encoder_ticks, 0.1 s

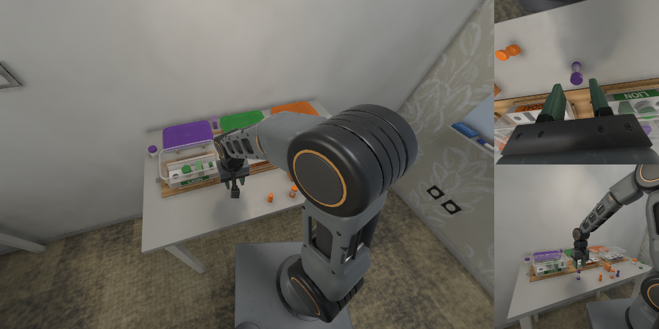R joints -33 11 122 0 46 17, 368 197 93, 0 0 -100, -27 96 0, 41. Torso joints 479. Base. Head -2 52. Camera 15 164 642, 61 -2 -79, -3 -100 0
1676,2173,3440,2045,2576,2244,41,479,0,0,2048,2025,2641

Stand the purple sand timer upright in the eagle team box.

1676,2182,3442,2046,2567,2246,41,479,0,0,2048,2024,2641
